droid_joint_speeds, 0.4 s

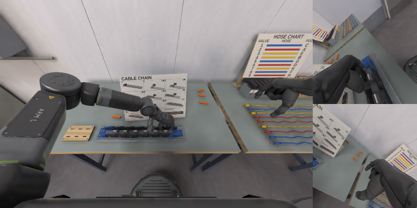R joints 144 100 -113 129 -96 87 -150, 328 -404 336, 0 0 -100, 100 0 0, 50, tips 15 3 124, 15 91 125, 7 44 74, -10 40 66, -22 39 59. L joints 89 17 -119 97 96 -25 -15, 378 -61 58, 0 1 -100, -3 100 1, 21, tips 15 -22 124, 15 -72 125, 6 -44 72, -10 -41 66, -22 -39 59. Torso joints 396. Base. Head 0 48. Camera 70 -3 626, 67 0 -74, 0 -100 0

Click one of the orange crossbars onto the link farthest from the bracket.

[0.00, 0.00, 0.00, 0.00, 0.00, 0.00, 0.00, 0.48, 0.000, 0.000, 0.000, 0.000, 0.000, 0.000, 0.000, 0.000, 0.000, 0.000, 0.000, 0.000, 0.000, 0.000, 0.000, 0.16, 0.06, 0.10, 0.13, 0.09, -0.13, 0.04, 0.78, 0.000, 0.000, 0.000, 0.000, 0.000, 0.000, 0.000, 0.001, 0.003, 0.000, 0.000, 0.000, 0.000, 0.000, 0.000, -0.002, 0.000, 0.000, 0.000, 0.00, 0.00]
